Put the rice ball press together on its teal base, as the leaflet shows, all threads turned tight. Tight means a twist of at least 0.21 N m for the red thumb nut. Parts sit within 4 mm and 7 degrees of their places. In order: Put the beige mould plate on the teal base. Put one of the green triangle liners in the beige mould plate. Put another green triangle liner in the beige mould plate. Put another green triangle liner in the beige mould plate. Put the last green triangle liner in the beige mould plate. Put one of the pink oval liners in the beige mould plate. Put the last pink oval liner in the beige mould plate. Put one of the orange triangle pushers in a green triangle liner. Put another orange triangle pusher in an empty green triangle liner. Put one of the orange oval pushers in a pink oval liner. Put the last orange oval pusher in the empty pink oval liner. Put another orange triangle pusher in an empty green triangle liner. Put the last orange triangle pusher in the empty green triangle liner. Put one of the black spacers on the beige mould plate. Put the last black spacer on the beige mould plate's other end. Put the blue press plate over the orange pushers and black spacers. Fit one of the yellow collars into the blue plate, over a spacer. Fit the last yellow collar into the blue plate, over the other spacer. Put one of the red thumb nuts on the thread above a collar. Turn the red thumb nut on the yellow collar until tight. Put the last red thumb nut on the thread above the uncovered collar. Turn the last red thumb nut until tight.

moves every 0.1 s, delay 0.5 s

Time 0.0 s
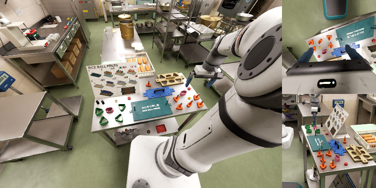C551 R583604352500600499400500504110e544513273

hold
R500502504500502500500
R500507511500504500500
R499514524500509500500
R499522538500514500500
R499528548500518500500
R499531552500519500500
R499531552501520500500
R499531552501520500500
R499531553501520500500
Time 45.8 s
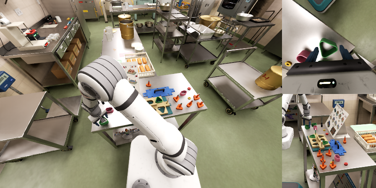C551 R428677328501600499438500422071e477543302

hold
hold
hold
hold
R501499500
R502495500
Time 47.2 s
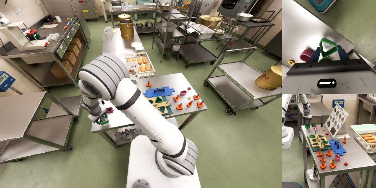C551 R432672330501600500437500423057e484538302

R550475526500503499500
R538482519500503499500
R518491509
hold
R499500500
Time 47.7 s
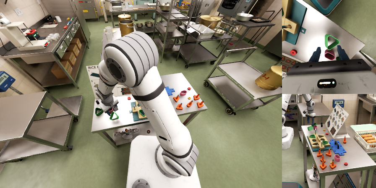C551 R452660340500600499433499426054e498529303

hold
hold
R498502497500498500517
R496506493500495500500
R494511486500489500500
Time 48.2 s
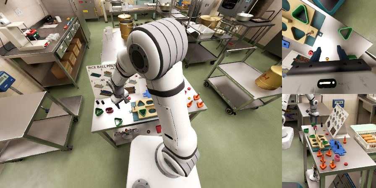C551 R467653348500600499430499428054e509524303

R491514481500485500500
R489517477500483500500
R489519476500482500500
R489519476500481500500
R489519476500481500500
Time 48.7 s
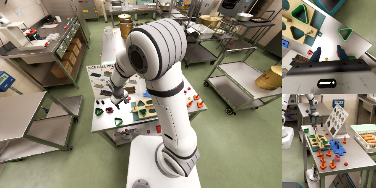C551 R466654346500600499434499425063e508525303

R489518477500481500500
R490517478500483500500
R492512483500487500500
R495508489500492500500
R498503495500496500500
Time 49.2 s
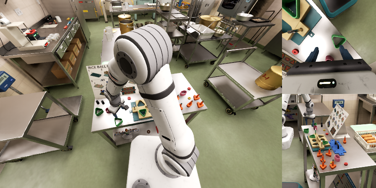C551 R461663335500600499460500409071e500527302

hold
R500500500
hold
hold
R500508500500502501500
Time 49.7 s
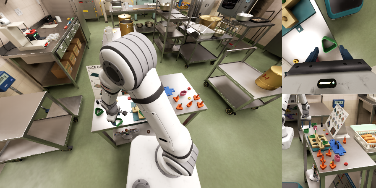C551 R457670327501600500482500402071e495530301

R500515500500503501500
R500519500
R500516501500501500500
R501509500
R500503500
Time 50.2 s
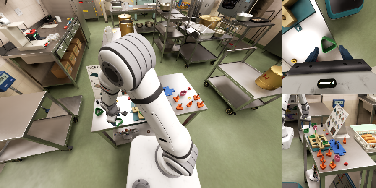C551 R457670326501600500482500402071e495530301

hold
hold
R500500500500500500483
hold
hold
